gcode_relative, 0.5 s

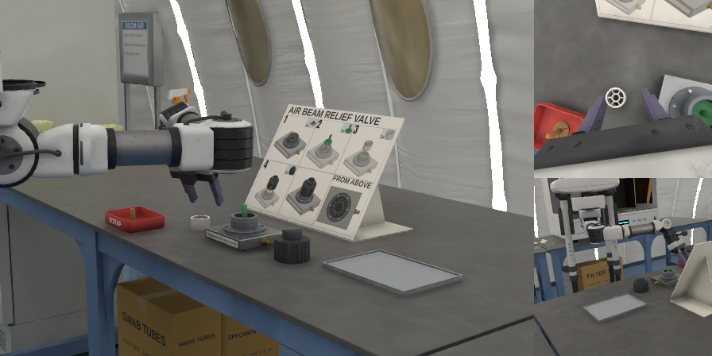R 676 437 78, 36 36 -86, 70 -71 -1, 59. Base. Camera 231 -1321 464, 31 93 -18, 95 -32 0

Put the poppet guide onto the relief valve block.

G91 G1 X-6.9 Y16.5 Z-5.0 A-0.3 B-0.2 C1.5 S59.5
